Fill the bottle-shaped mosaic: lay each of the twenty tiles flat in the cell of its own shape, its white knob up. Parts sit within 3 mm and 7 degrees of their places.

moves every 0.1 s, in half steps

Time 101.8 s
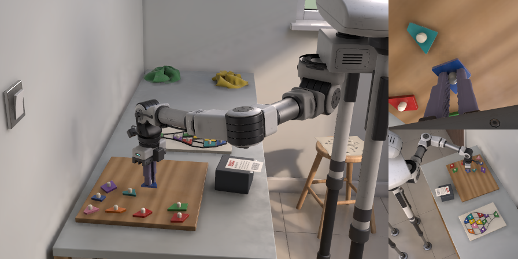C522 R470693630500600500551500586011e533620567

R505480582500468500500
R507486602500460500500
R511492616502456501500
R511496622502452501500
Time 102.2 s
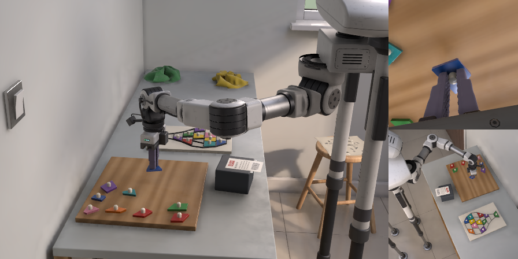C522 R472690653500600500523500597011e523618578

R510498624500452500500e446512577
R510500624500452500500e447514587
R513500623500450500500e451508593
R510500624500450500500e457504595
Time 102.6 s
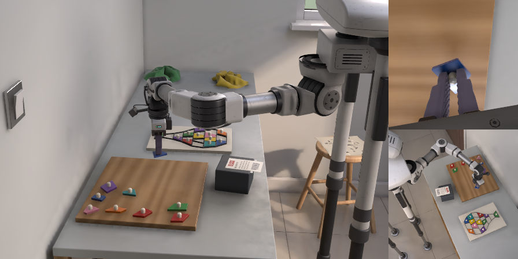C522 R474690680501600499486501599011e512620597

R510500624502450501500
R510500624501452503500
R513500623499452502500
R513500623500450500500
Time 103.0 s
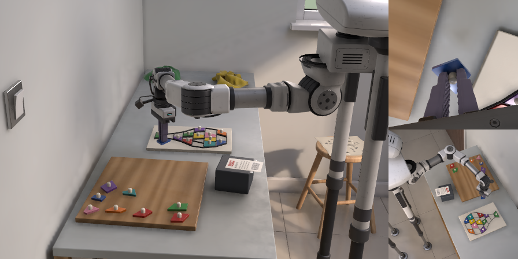C522 R476690707500600499451501587011e505621620

R510504624502450501500
R511510622502452501500
R510518618500454500500
R509522609500458500500
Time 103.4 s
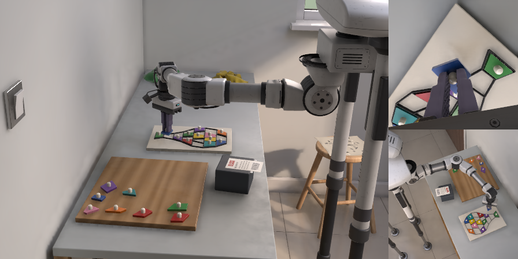C522 R478693734501600499424501565011e504623646

R508520587500466500500
R506518563502474501500
R502512537502484501500
R500506517500492500500
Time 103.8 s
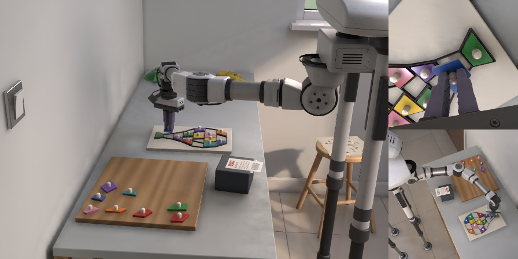C522 R479696746501600500414501551011e508626661

hold
R499500502
hold
hold
R498510499
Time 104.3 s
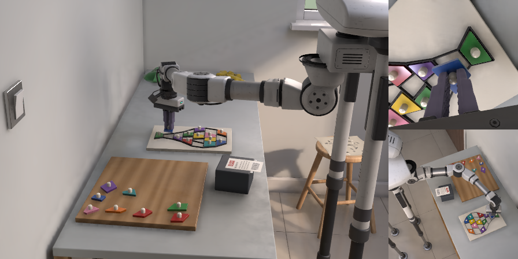C522 R479696746501600499413501550011e508626663

R498520499
R500522500
R502520501501500503500
R500516500
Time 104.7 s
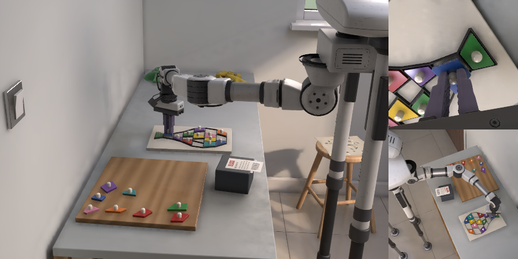C522 R479700746500600500413501550011e508628663

R500512500500500500500
R500508500
R500506500500500500510
hold
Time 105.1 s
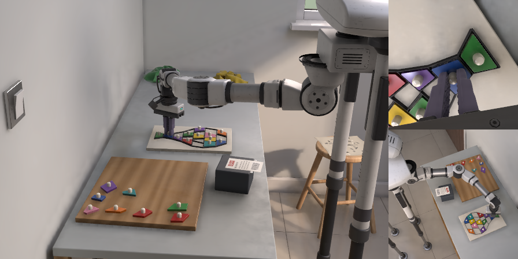C522 R479703746500600500413500550011e509629663

hold
hold
hold
hold
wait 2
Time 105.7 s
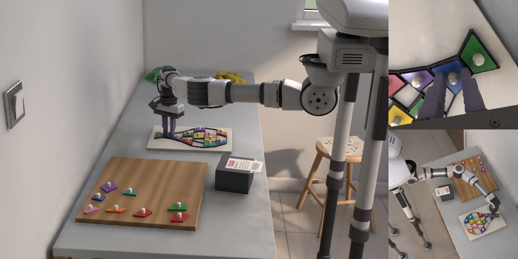C522 R479703746500600500413500550021e509629663

R501488498
R501476498
R499466496
R496462488
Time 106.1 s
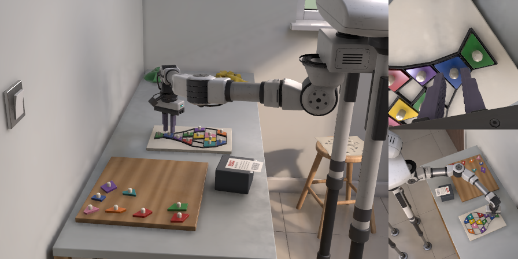C522 R479698746500600500413500550021e508627662

R492464468500502500500
R488470443500502500505
R481478415500502500500
R476484397501504498500
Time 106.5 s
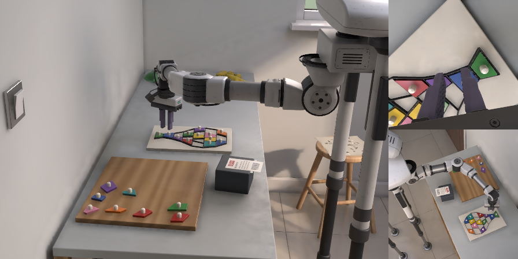C522 R476691734500600500414500551026e505623649

R475492383499506497500
R473496374498506499500e497498387
R472498372500504500500
R472500372500504500500
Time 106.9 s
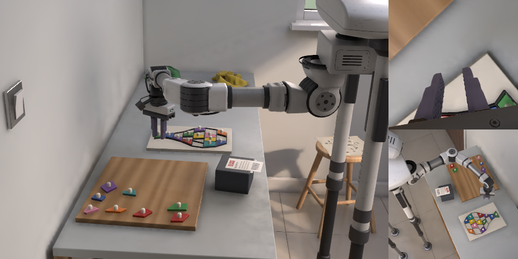C522 R471690707500600500416500555026e504622624

R472500374498504499500
R472500374498504499500
R472500372500506500500
R472500372
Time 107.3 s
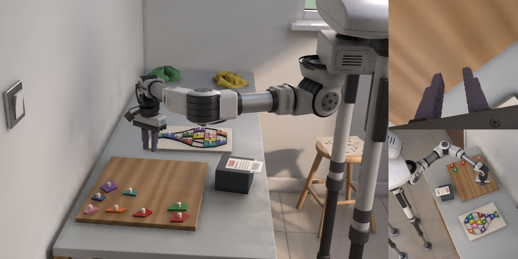C522 R465690679500600500418500558026e510620602

R472500372498504499500
R472502374498506499500
R472502374
R472502374500504500500e541508436
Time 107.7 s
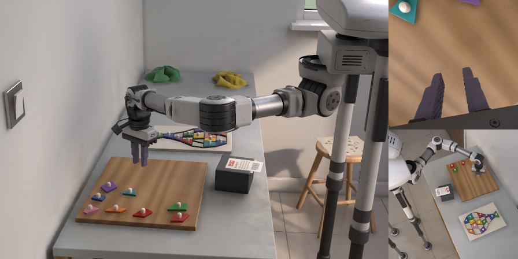C522 R459690651500600500420500560026e518619585

R475502388500504500500
R480504411500504500500
R487504440
R493502464
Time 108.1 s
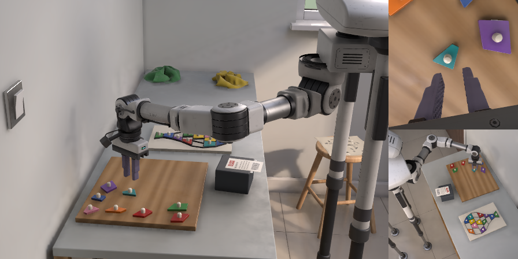C522 R455691631500600500422500563026e525621576

R497500484
R498498495
hold
hold
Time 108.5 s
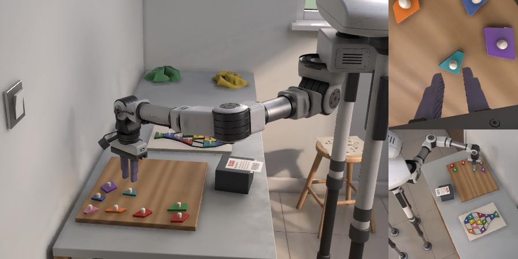C522 R454691629500600500422500562026e525621575

R500516500
R500530500
R500536500
R499532502
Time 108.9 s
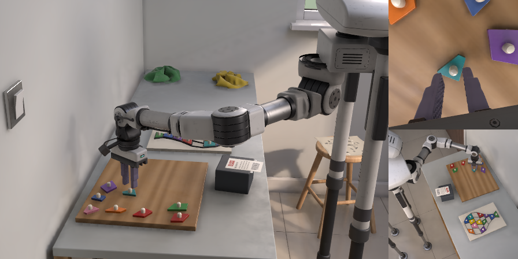C522 R454697629500600500422500562026e525623576

R499526502
R500522500
R500516500
R500510500500500500480
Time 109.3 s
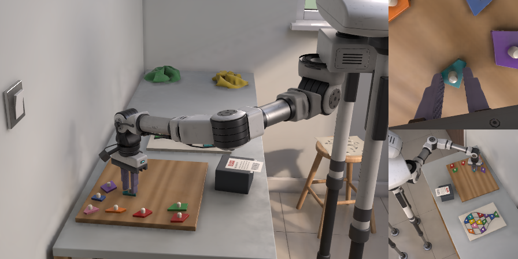C522 R454701629500600500422500562026e525626576

hold
hold
R500500500
hold
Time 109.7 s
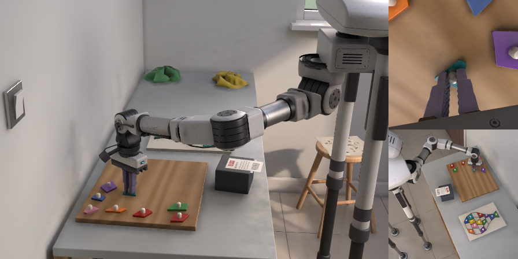C522 R454701629500600500422500562011e525626576

hold
R500498500
R500490500
R500478500
R503470503
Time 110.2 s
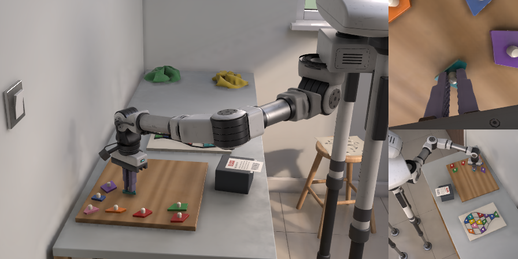C522 R454699629500600500422500562011e525625576

R507466511
R516466529499502497500
R525470549499504497500
R537480572500506500500
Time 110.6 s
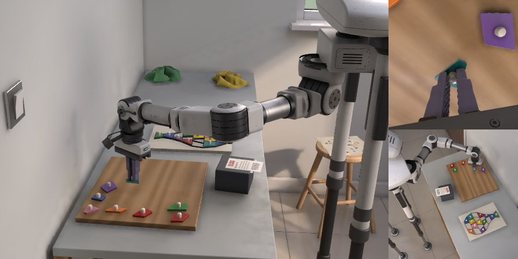C522 R457692635501600500423501564011e524621577

R545486590500508500500
R551492602500508500500
R556496608500508500500
R558500609500510500500
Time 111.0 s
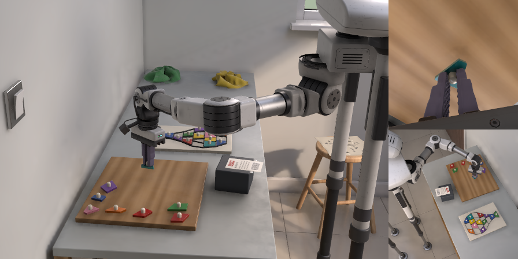C522 R468690657500600499427501568011e519619584

R558500609501510498500
R556500608503508499500e466512562
R555500610502508501500
R557500611500508500500
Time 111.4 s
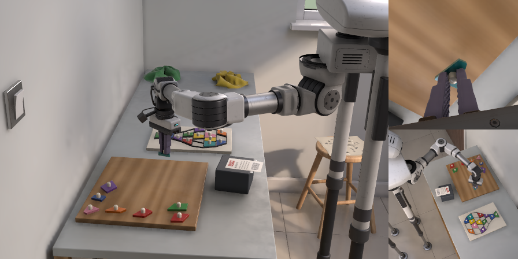C522 R480690681500600500432501573011e511620597

R557500611500510500500
R555500610502510501500
R556500608502508501500
R558504609500508500500
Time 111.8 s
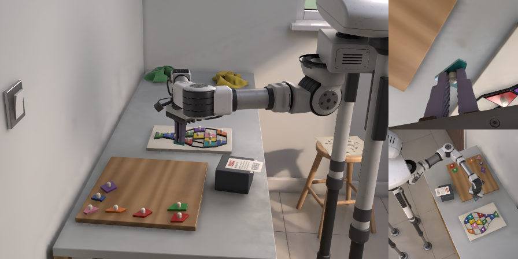C522 R493690705500600500437500577011e505620617

R558510609501508498500
R553516605501508498500
R548520595502508501500
R541520578502506501500
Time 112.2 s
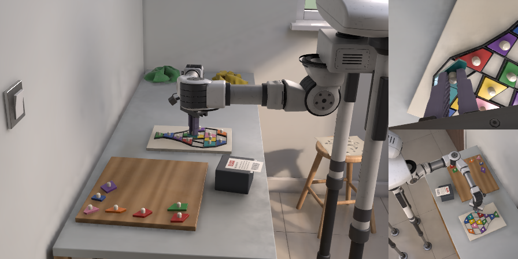C522 R504693728501600499442501581011e504623639

R531518557500504500500
R516512533500504500500
R507506515
R502502505
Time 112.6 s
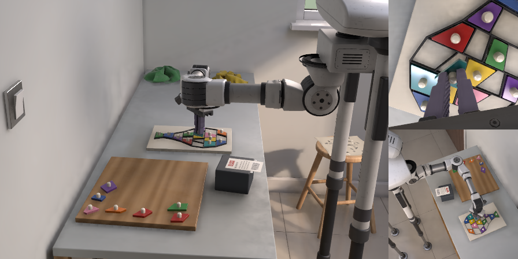C522 R509696736501600499444501583011e505624648

hold
hold
R500510500
R500520500
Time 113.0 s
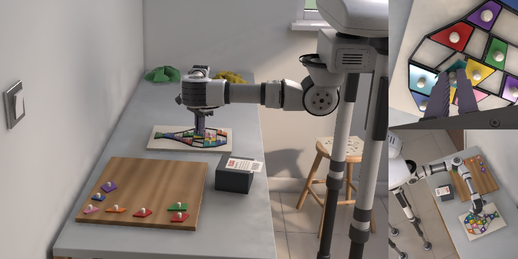C522 R509697736501600499444501583011e505625648

R500522500
R500518500
R500514500
R500512500
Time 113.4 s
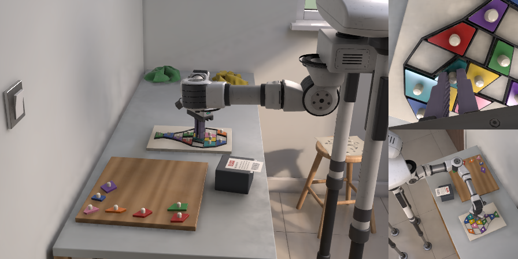C522 R509701736501600500444501583011e505627648

R500508500
R500506500500500500510
hold
R500502500
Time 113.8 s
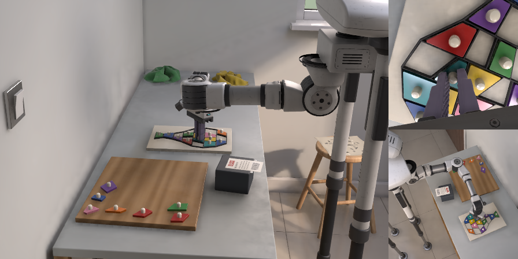C522 R509702736501600500444501583019e505628648

hold
hold
hold
R500488500
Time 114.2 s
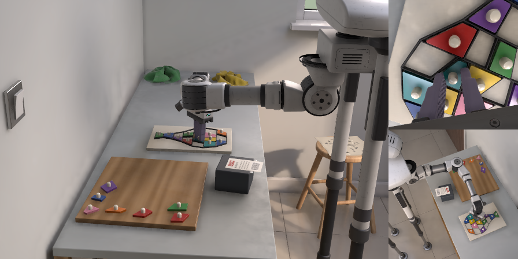C522 R509702736501600499444501583021e505628648

R500476500
R498466495
R491462489e497488484
R479464474
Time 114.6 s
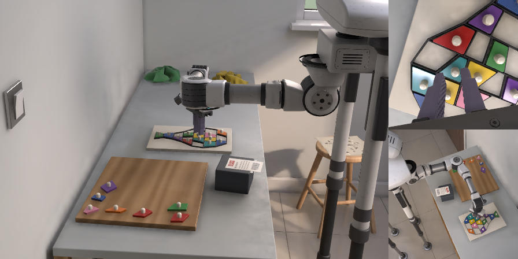C522 R508695735501600500444501583021e504625647

R466472452500500500505
R448478431
R433484413
R426492401
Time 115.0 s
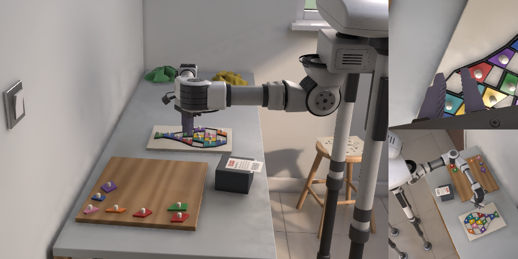C522 R495691718500600500444500583025e504622632

R422496395
R420498394
R420500394
R420500394
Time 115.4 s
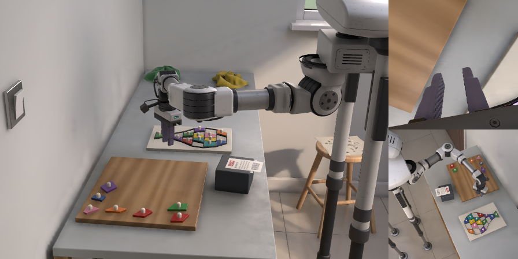C522 R478690695501600500444500583026e506621613

R421500392
R421500392
R420500394
R420500394
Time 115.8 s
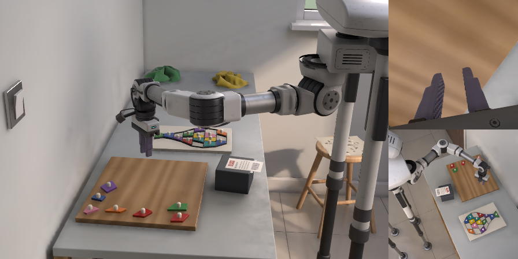C522 R461690671501600500444501583026e511620599

R420500394
R420502394e511510474
R421502397
R432502409
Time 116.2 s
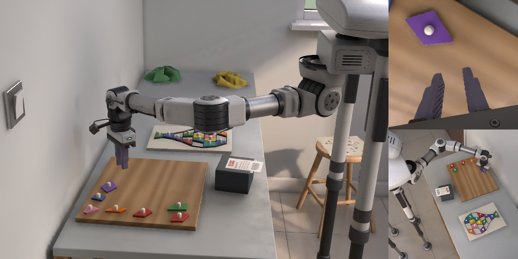C522 R444691648501600500444501583026e513622593

R444502424
R463502449
R478502471
R489502488
